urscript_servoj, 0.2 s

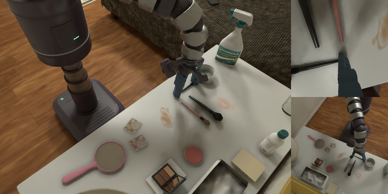R joints 13 32 -25 4 -11 25 -139, 630 216 12, -1 -13 -99, -3 -99 13, 103. Torso joints 271. Camera 947 -254 745, -44 39 -81, 66 75 0
servoj([0.2227, 0.5612, -0.4280, 0.0645, -0.1917, 0.4434, -2.4227])
rq_move(29)
set_torso([0.271])

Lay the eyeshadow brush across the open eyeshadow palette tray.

servoj([0.2442, 0.5495, -0.4390, 0.0683, -0.1659, 0.4466, -2.4307])
rq_move(35)
